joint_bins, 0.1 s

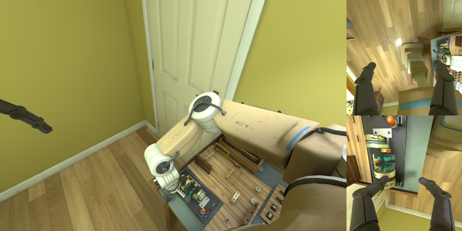R joints 76 5 -124 92 -68 -18 77, 306 -184 74, 5 -21 -98, -21 95 -22, 68, tips 0 -44 146, 0 41 147. L joints 148 3 -133 80 -67 63 -112, 400 161 530, 0 0 -100, 0 -100 0, 126, tips 0 75 146, 0 -74 147. Torso joints 667. Base. Head -30 40. Camera 90 -42 737, 66 -38 -65, -50 -87 0

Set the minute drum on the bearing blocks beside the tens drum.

128 128 128 128 128 128 128 135 128 128 128 128 128 128 128 128 128 128 128 128 128 255 128 128 128 128 128 128 128 128 128 128 128 128
